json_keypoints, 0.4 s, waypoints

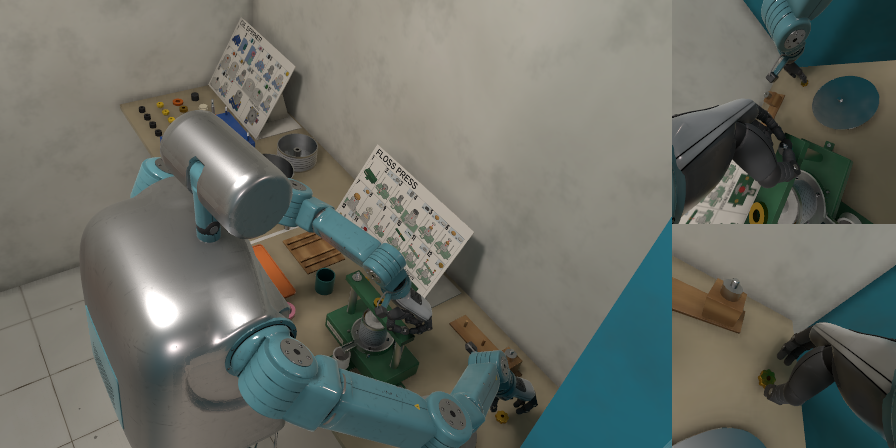R 623 -327 53, 0 0 -100, 89 -45 0, 44, tips 15 17 124, 24 76 125, 7 77 125. L 459 -105 185, -12 7 -99, -86 49 14, 9, tips 18 -30 107, 18 -62 107, 7 -45 64. Base. Camera -200 -653 1264, 45 58 -68, 84 -53 10
{"right": {"points": [623.0, -326.8, 173.2, 594.3, -312.6, 53.2, 651.7, -341.2, 53.2], "thumb": [15.3, 17.3, 124.0], "index": [23.6, 76.3, 125.3], "middle": [6.5, 76.7, 125.2]}, "left": {"points": [473.3, -113.2, 303.9, 446.4, -97.5, 187.1, 471.4, -111.8, 183.1], "thumb": [17.7, -29.5, 107.3], "index": [18.0, -62.3, 107.5], "middle": [6.6, -44.9, 64.4]}, "base": [0.0, 0.0, 0.000]}

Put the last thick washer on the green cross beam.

{"right": {"points": [622.3, -327.3, 153.7, 593.2, -314.0, 33.6, 651.5, -340.9, 33.7], "thumb": [15.5, 17.1, 124.0], "index": [23.6, 76.4, 125.3], "middle": [6.4, 76.7, 125.6]}, "left": {"points": [473.3, -113.1, 304.2, 450.2, -99.7, 186.7, 467.4, -109.5, 183.9], "thumb": [17.9, -31.1, 106.3], "index": [18.6, -58.5, 105.8], "middle": [6.6, -45.0, 64.3]}}
